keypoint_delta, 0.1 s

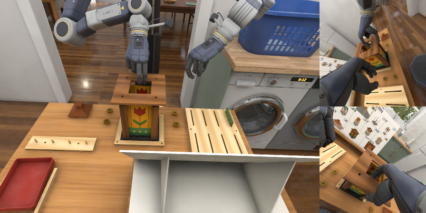R -43 378 588, 0 100 0, 0 0 -100, 44, tips 16 18 124, 23 76 125, 7 76 125, -10 43 56, -22 42 51. L 156 359 595, 0 100 0, 94 0 34, 16, tips 15 -32 124, 23 -63 126, 6 -63 125, -10 -40 66, -22 -39 60. Base. Camera 577, 4 67 74, 100 -6 0

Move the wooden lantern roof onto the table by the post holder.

R500492501499501484499500514t504539486i498479495m499478493r500500500l501499501 L500500500504500502496500498t500500500i500500500m500500500l500500500 B500500500
